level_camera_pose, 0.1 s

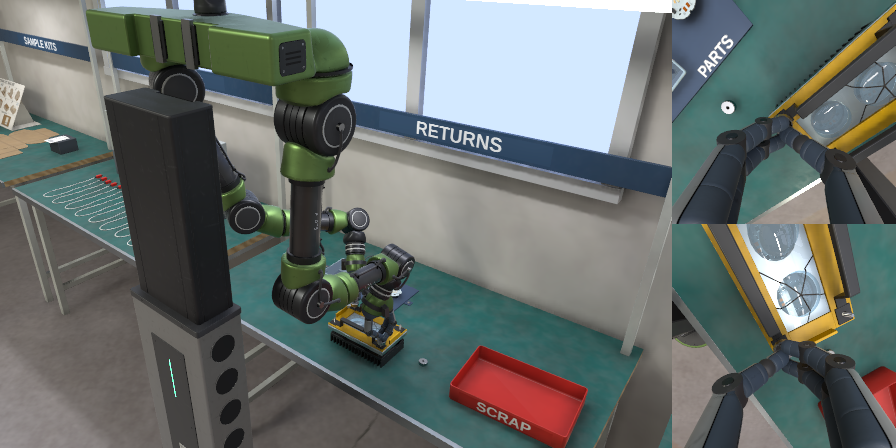R 122 973 1230, 12 99 12, 85 -16 50, 0, tips 0 -3 144, 12 6 146, -12 3 146. L 56 971 1413, 0 100 0, 4 0 -100, 0, tips 0 4 144, 12 -3 146, -12 -4 146. Base. Camera 1862, 0 45 89, 100 0 0
R531743558512599512585484550000t500500500i500500500m500500500 L514743603500600500504500400000t500500500i500500500m500500500 B500500500

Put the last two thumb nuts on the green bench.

R531743558502600501599498488000t500499500m500499499
